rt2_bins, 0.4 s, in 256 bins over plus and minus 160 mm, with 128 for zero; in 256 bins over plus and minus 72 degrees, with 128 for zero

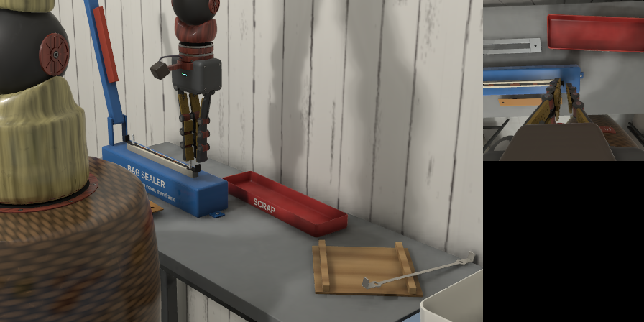R 420 213 115, 0 0 -100, 14 -99 0, 12. Camera -273 -989 576, 52 79 -33, 84 -55 0

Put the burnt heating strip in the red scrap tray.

0 128 128 115 128 128 127 233
